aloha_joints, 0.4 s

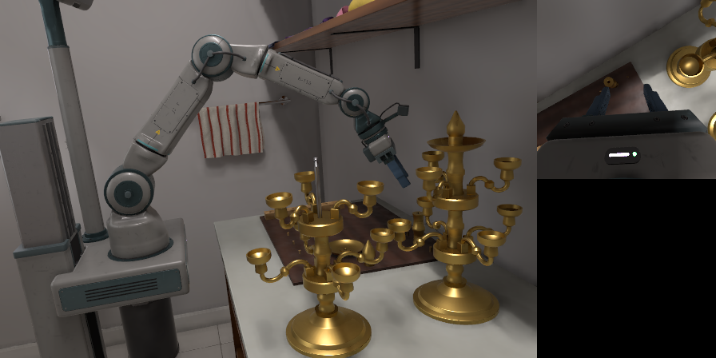R joints -1 35 -17 85 8 32 10, 720 -148 206, 46 -19 -87, -43 -90 -4, 61. Torso joints 511. Base. Camera 209 -1083 479, 18 96 -23, 97 -21 -10
[-0.014, 0.607, -0.302, 1.488, 0.142, 0.555, 0.166, 0.55, 0.511, 0.000, 0.000, 0.000]

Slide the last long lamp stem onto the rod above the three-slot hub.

[-0.065, 0.788, -0.289, 1.377, 0.128, 0.453, 0.196, 0.55, 0.511, 0.000, 0.000, 0.000]
